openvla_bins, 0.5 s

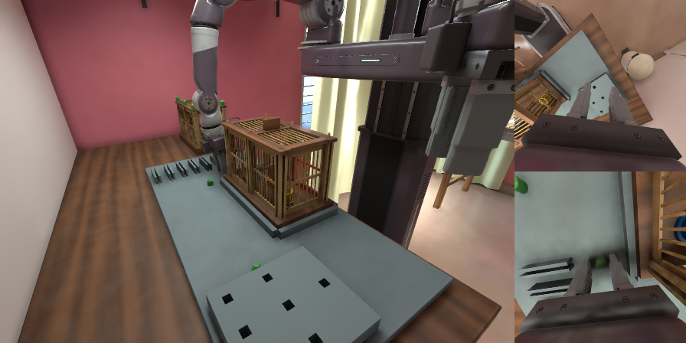R -112 -9 782, 16 86 49, 51 35 -78, 34. L 200 -18 240, 2 91 42, -25 42 -87, 34. Base. Camera 1137, -3 -90 -43

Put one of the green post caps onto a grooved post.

128 120 124 128 128 128 1 128 128 128 128 128 128 94 128 128 128
